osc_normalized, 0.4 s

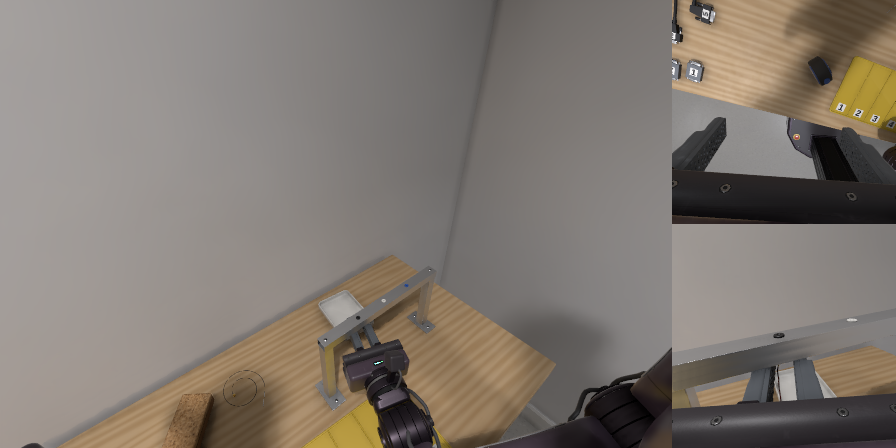R 507 -122 156, 87 -50 3, -50 -87 0, 17. L 424 321 343, 0 0 -100, 0 -100 0, 110. Base. Camera 245 194 671, 59 -60 -55, -73 -68 -4

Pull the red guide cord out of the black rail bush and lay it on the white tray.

[0.002, -0.004, 0.008, -0.003, 0.007, 0.002, 1.00, 0.000, 0.002, -0.001, 0.000, 0.000, 0.000, -1.00, 0.000, 0.000, 0.000]
